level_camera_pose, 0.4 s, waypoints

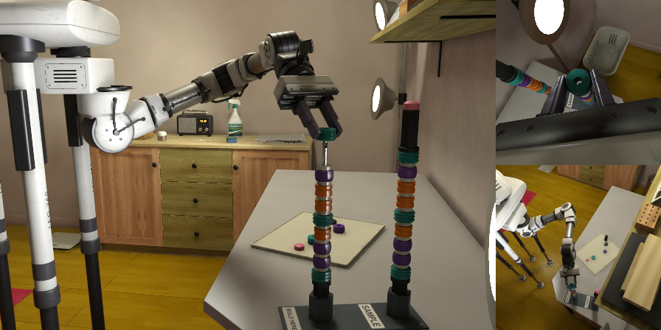R 140 119 854, 31 67 -67, -91 -1 -42, 37. Base. Camera 499, 0 21 98, 100 1 0
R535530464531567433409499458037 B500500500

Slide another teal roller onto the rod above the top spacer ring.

R535536464531567433409499458027
